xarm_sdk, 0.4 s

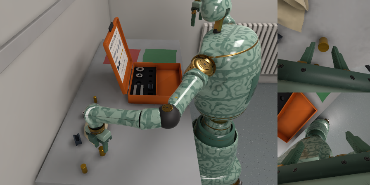R 294 -187 367, 0 0 -100, 0 -100 0, 110. L 353 677 52, -1 0 -100, -100 2 1, 44. Base. Camera -151 1086 861, 45 -64 -62, -83 -56 -2
right.set_servo_cartesian([293.7, -187.4, 366.7, -180.0, 0.1, 0.0])
right.set_gripper_position(850)
left.set_servo_cartesian([352.8, 677.4, 51.9, 179.5, 0.1, -91.2])
left.set_gripper_position(342)
base.move(0.0, 0.0, 0.0)

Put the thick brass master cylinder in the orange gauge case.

right.set_servo_cartesian([293.8, -187.5, 366.6, -180.0, 0.1, 0.0])
left.set_servo_cartesian([353.5, 677.6, 31.2, 179.8, 0.2, -91.2])
